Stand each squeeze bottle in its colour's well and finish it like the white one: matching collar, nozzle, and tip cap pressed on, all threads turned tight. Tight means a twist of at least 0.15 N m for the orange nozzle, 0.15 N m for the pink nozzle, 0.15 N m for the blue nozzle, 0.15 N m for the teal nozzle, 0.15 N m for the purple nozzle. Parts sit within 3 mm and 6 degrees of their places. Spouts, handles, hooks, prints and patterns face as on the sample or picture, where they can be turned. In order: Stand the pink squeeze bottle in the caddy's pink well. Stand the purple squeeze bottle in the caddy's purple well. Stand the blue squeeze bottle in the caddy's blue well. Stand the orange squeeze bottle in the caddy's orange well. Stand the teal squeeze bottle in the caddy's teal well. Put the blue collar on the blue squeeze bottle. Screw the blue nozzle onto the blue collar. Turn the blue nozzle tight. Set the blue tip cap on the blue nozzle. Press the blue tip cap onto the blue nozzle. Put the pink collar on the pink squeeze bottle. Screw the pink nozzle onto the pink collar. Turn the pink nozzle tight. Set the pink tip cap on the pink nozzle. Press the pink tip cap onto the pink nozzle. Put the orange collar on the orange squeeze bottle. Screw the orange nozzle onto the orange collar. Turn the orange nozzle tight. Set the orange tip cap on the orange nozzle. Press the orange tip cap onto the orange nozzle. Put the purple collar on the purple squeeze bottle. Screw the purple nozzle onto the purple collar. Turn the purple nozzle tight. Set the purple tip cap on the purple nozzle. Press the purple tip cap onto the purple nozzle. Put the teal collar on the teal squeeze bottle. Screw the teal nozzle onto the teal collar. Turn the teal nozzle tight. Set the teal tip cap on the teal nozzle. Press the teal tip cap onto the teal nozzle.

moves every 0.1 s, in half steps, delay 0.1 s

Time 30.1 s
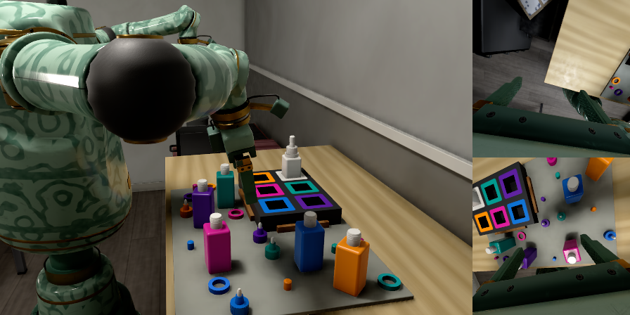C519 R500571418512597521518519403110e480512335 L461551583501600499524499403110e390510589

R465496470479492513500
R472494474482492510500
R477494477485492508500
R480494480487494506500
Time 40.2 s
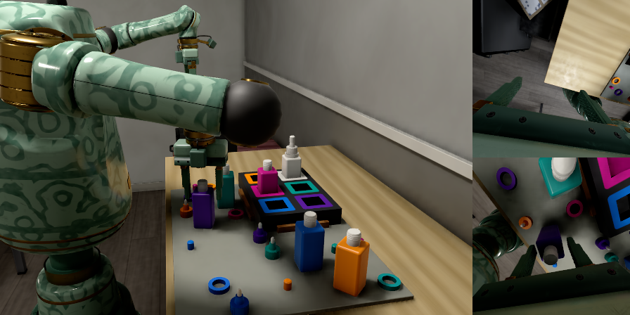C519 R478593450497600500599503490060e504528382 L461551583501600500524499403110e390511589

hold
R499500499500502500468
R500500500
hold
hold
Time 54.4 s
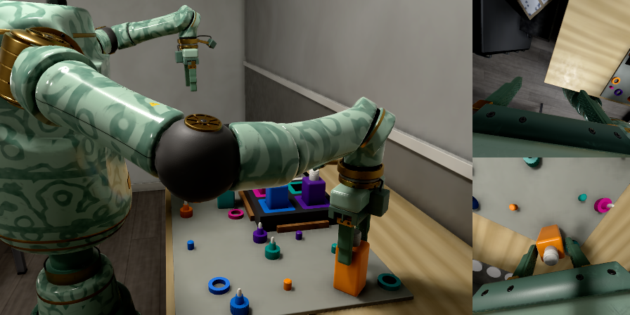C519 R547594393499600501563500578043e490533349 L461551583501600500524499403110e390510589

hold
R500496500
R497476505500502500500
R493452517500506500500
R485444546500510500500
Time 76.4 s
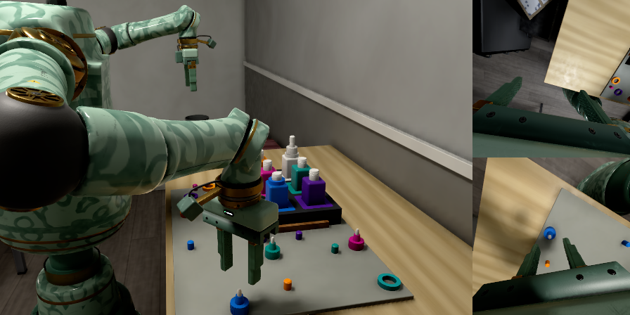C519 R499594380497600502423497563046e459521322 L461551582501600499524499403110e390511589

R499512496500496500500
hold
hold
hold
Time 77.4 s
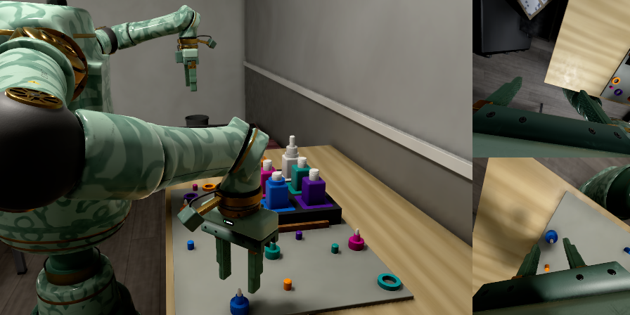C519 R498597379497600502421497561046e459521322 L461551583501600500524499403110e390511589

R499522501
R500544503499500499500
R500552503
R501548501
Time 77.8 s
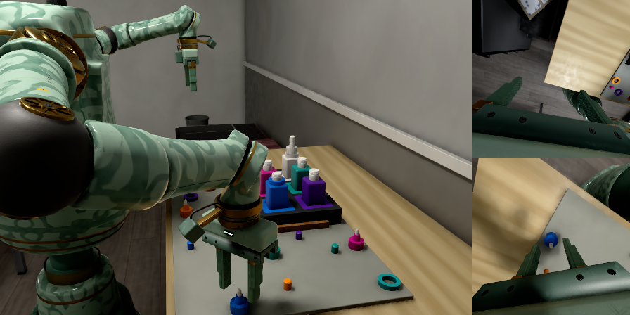C519 R498603380498600501420498561046e460523323 L461551583501600500524499403110e390511589

R500532500
R499516499
R499508499
hold
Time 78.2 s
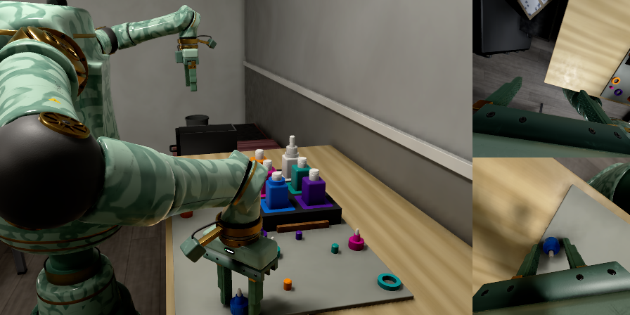C519 R498609380498600501421498561046e461526324 L461551583501600500524499403110e390511589

hold
R500498500500500500468
hold
hold
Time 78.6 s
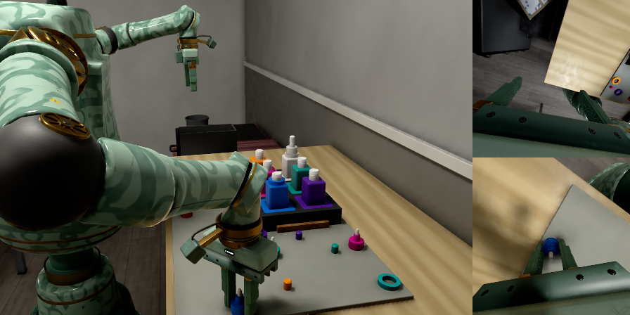C519 R498609380498600501421498561029e461527324 L461551583501600500524499403110e390511589

hold
R500496503500498500500
R502478511500494500500
R507458526500488500500
R515452556500480500500
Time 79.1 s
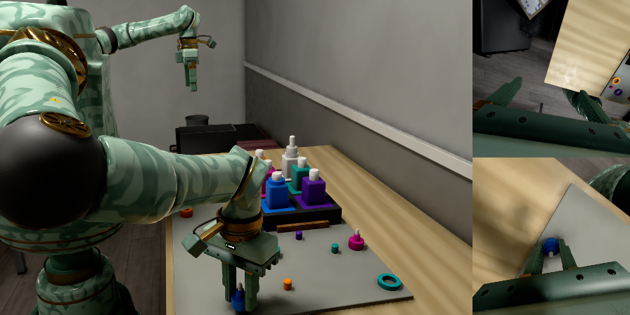C519 R499606381498600501419498558029e462526324 L461551582501600500524499403110e390511589

R524456584500474500500
R529458595500472500500
R530458597501470501500
R527458596501470501500
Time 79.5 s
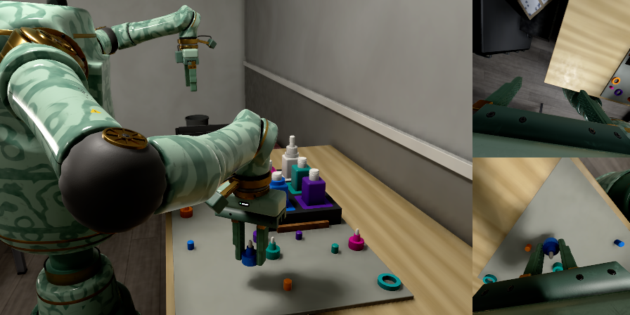C519 R504597399497600501409497541029e472532332 L461551583501600500524499403110e390511589

R527458596500470500500
R527458596500470500500
R527458596500470500500
R526458595500472500500
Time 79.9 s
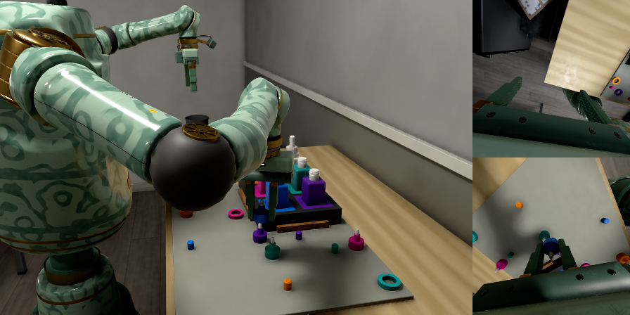C519 R510588420496600500402496519029e488535348 L461551583501600500524499403110e390511589

R529458595501472499500
R530458597501470499500
R529460595501470499500
R523468586500470500500
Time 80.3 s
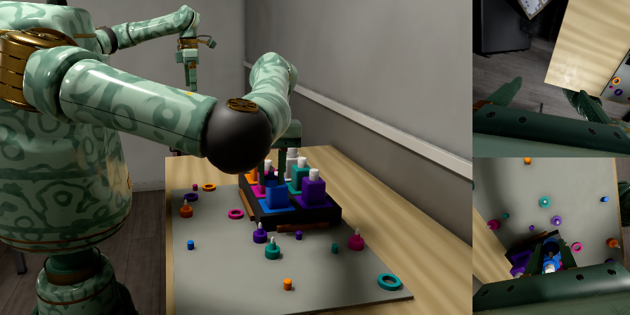C519 R516579441496600500400496497029e500533368 L461551583501600500524499403110e390511589

R520478573500472500500
R514494549501476499500
R507510523503482500500
R503512506501490499500
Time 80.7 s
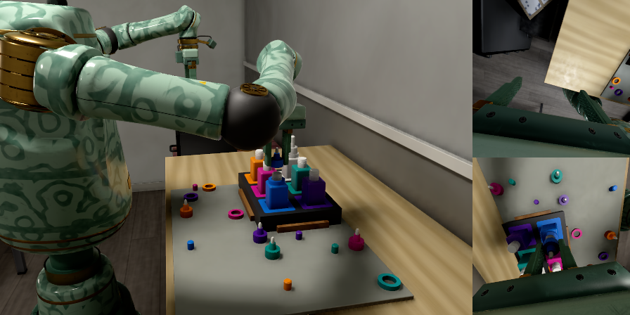C519 R520576455496600500403496478029e504531385 L461551583501600500524499403110e390511589

R500504500501496499500
hold
hold
R500508500
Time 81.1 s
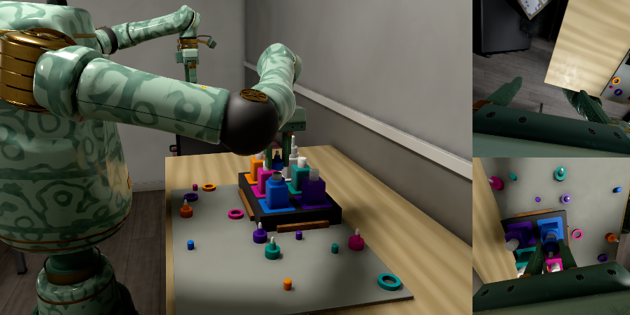C519 R520577455497600500403497475029e504532385 L461551583501600500524499403110e390511589

R500516500
R500516500
R500512500
R500512500
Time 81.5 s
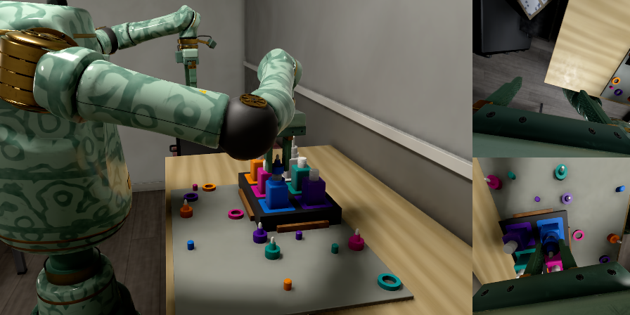C519 R520580455497600500403497475029e503534386 L461551583501600499524499403110e390511589

R500512500501508499500
R497506500501546499500
R499502499500588500500
R500502500500608500500
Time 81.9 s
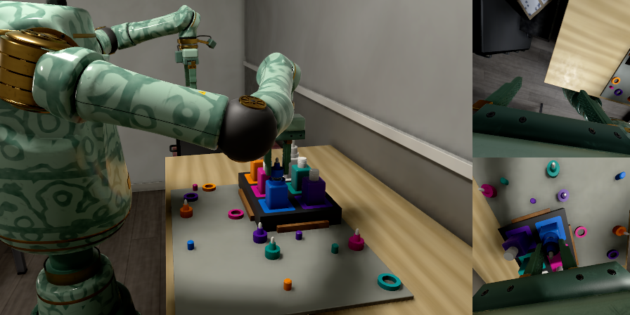C519 R520581455498600501400498498029e503535385 L461551583501600500524499403110e390511589

R500502500500610500500
R499502499500612500500
R499502499501612501500
R500502500501612501500
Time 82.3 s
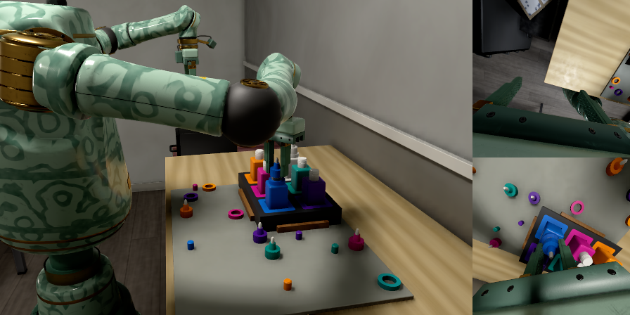C519 R520582455498600501424498565029e505529384 L461551583501600500524499403110e390511589

R499502501500612500500
R499502501500610500500
R499502501501610501500
R499502501500612500500
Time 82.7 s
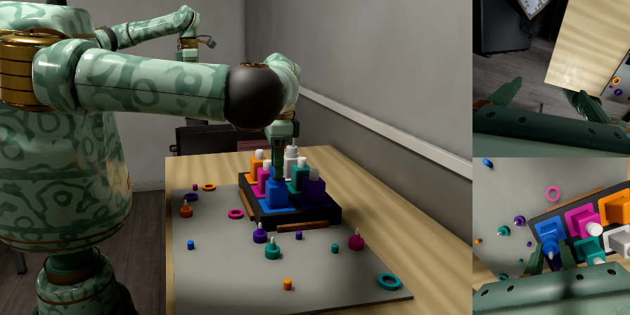C519 R520582455497600501507499600029e505523384 L461551582501600500524499403110e390511589

R499502501500612500500
R499502501501610499500
R499502501501610499500
R500502503500610500500
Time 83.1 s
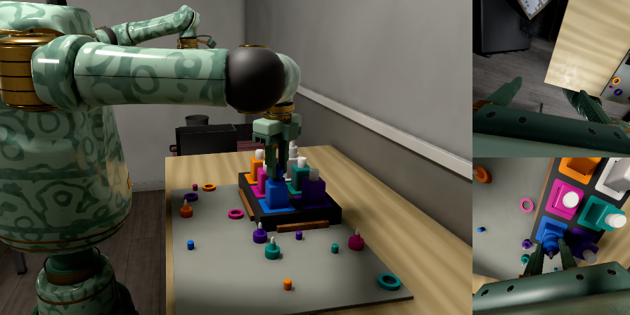C519 R520582455498600501579501562029e506517384 L461551582501600500524499403110e390511589

R501502501500612500500
R501502501501612499500
R500502500501612499500
R501502501500610500500
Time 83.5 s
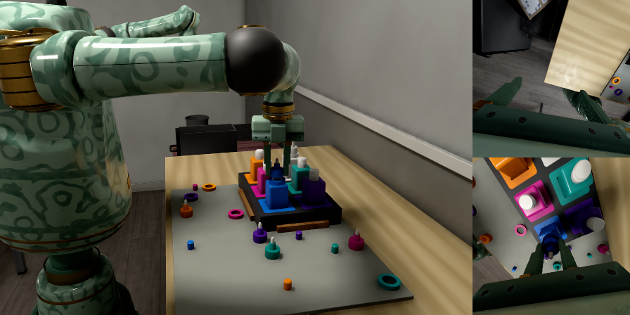C519 R520582455498600501599502483029e506511385 L461551583501600500524499403110e390511589

R501502501500610500500
R500502500499610499500
R500502500499612499500
R500502500499612499500
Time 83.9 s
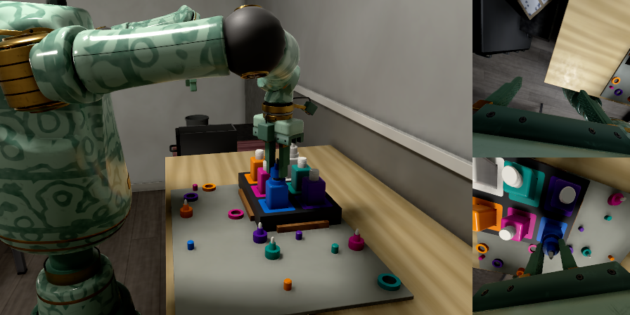C519 R520582455498600500554501416029e506505387 L461551583501600500524499403110e390511589

R500502500500610500500
R500502500500610500500
R500502500500612500500
R500502500500612500500e492462521
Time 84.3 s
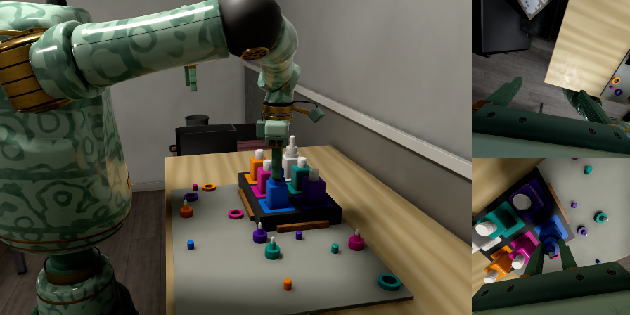C519 R520582455498600500475500403029e505499389 L461551583501600500524499403110e390511589

R499502499500604500500
R499502499499564501500
R500502500499524501500
hold
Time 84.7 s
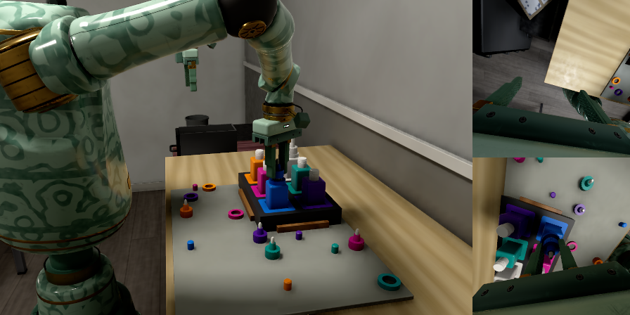C519 R520582455498600500425498434029e503492393 L461551583501600499524499403110e390510589

R499502499
R499502499500498500510
R499502499500498500508
hold
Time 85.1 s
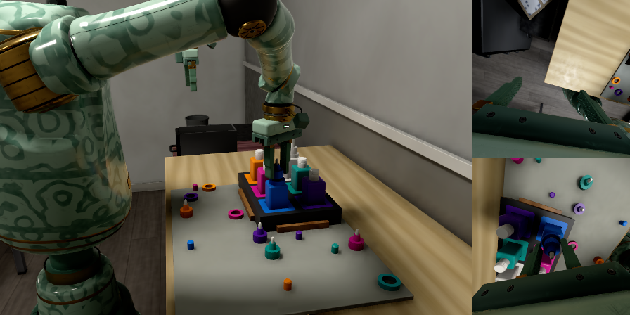C519 R520583455497600500424498435038e503492393 L461551583501600499524499403110e390510589

hold
R500498500500492500500
R500498500500454500500
R499500499500412500500
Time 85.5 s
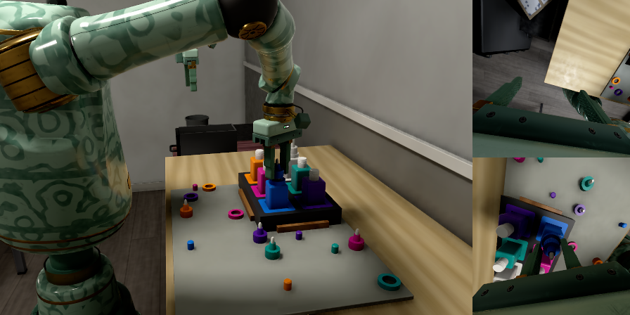C519 R521583455497600500428498430037e503492393 L461551583501600499524499403110e390510589

R499500499501392499500
R500498500500390500500
R500498500499388499500
R500500500499388499500
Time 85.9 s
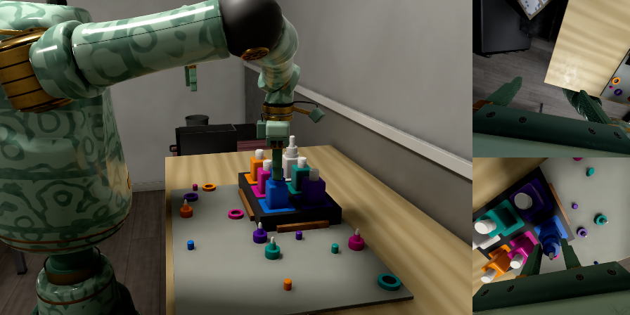C519 R520582455498600500499500400037e505499389 L461551583501600500524499403110e390511589

R499500499500390500500
R500498500500390500500
R500498500500388500500
R499500499500388500500
